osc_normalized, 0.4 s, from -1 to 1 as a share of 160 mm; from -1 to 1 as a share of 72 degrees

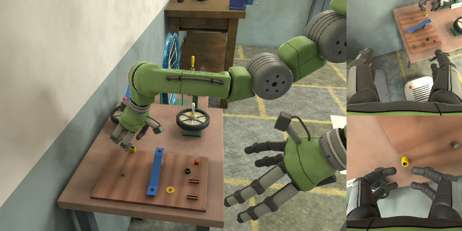R 668 -110 811, 33 -13 -93, 36 93 -1, 28, tips 18 -22 131, 18 22 131, -18 22 130, -18 -22 130. L 342 134 957, 69 -17 -70, -28 -96 -5, 126, tips 18 74 147, 18 -74 147, -18 -74 147, -18 74 147. Base. Camera 420 490 1333, 14 -82 -56, -99 -17 -1

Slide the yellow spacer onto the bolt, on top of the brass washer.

[0.013, 0.007, -0.043, 0.000, 0.000, 0.000, 0.56, 0.000, 0.000, 0.000, 0.000, 0.000, 0.000, 0.000, 0.000, 0.000, 0.000, 0.000, 0.000, 0.000, 0.000, 0.000, 0.000, 0.000, 0.000, -1.00, 0.000, 0.000, 0.000, 0.000, 0.000, 0.000, 0.000, 0.000, 0.000, 0.000, 0.000, 0.000, 0.000, 0.000, 0.000]
